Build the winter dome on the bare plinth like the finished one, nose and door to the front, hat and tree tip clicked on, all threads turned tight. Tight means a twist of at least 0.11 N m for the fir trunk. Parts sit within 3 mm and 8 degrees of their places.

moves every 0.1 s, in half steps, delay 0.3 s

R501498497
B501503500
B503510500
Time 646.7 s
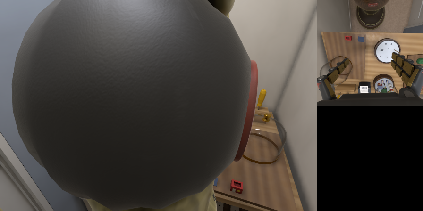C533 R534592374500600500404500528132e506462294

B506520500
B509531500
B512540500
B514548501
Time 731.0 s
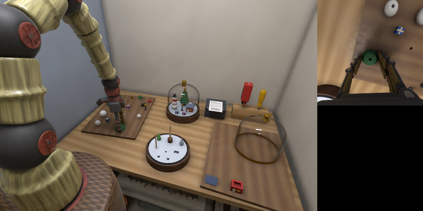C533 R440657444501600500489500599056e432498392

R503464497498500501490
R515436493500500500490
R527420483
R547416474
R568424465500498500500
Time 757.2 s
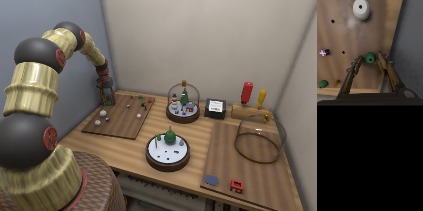C533 R409657511500600500402500518052e415532422

hold
hold
R502500495500500500497
R502500495500500500497
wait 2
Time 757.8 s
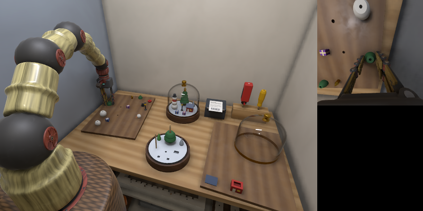C533 R409657512500600500402500518038e415532422

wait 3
R502484495500500500490
R505464491500500500490
R516436482500500500490
R531422466
R549424449500500500500
R562436434
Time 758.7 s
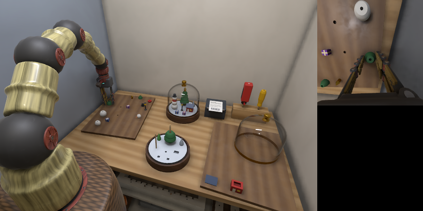C533 R410653511500600500402500518038e416526419

R570452426
R574462422
R576472421
R576474421
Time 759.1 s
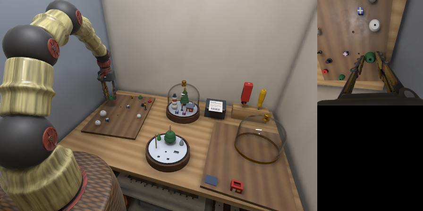C533 R421639499500600501402500517037e422509409

R577476419
R577478419
R577478419
R577478419
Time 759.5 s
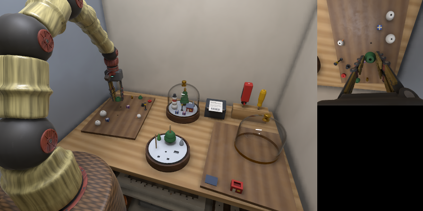C533 R435634485500600501402500517037e428500401

R575478420
R576478421
R578478420
R577478419
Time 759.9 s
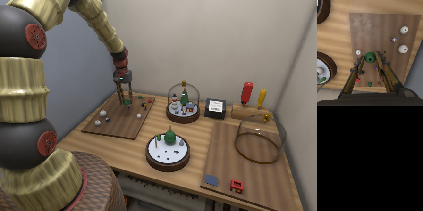C533 R451630468500600501402500518037e436491390

R577478419
R578478420
R578478420
R576478421
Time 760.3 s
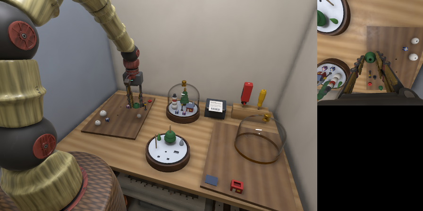C533 R467626451500600501402499517037e442485379

R575478420
R577478419
R578478420
R576480421
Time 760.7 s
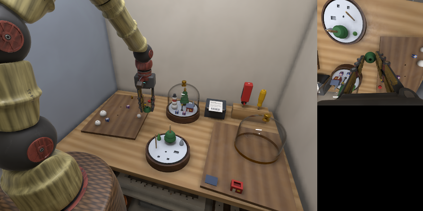C533 R486621432500600501402499517037e449479365

R573484425
R566490433
R542506457
R517522479
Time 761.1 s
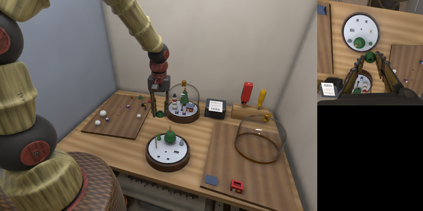C533 R502617416499600501402499518037e454476356

R502520495
hold
hold
hold
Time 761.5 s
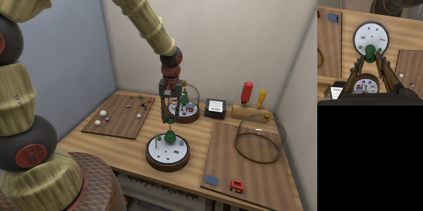C533 R510620408500600500402500518037e457478356

R499496498
hold
R498498501
R496498500
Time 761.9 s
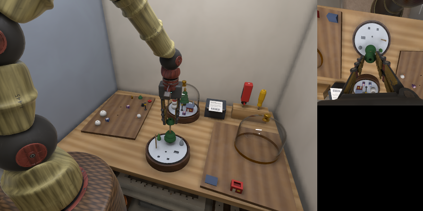C533 R510620408500600500402500517037e457478356

R496496500
hold
hold
hold
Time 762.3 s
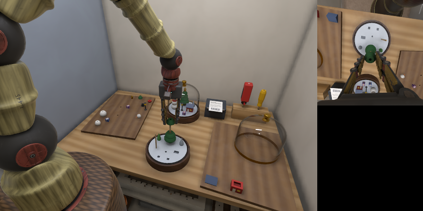C533 R510621408500600500402500518037e457478356

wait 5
R497506497
R497514497
R497518497
R499518498
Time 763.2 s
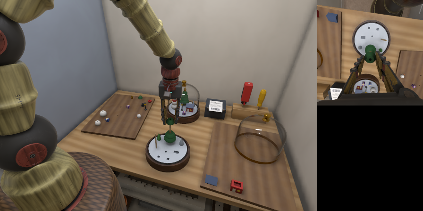C533 R510620408500600500402500518037e457478356

R499520498
R497524499
R497534499
R497540497
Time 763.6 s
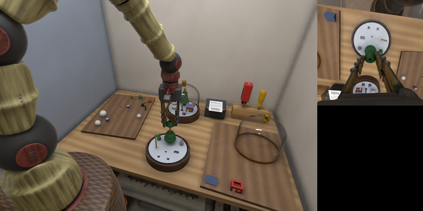C533 R509625408500600500402500518037e459480358

R499534498
R499522498
hold
hold
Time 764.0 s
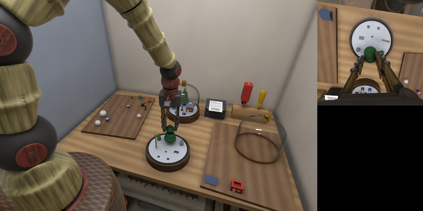C533 R509632408500600500402500518037e462483361

R497498497
hold
R497498499500500500510
hold
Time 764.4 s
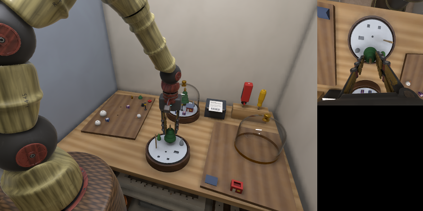C533 R509635408500600500402500518037e463485362

hold
hold
hold
hold
hold
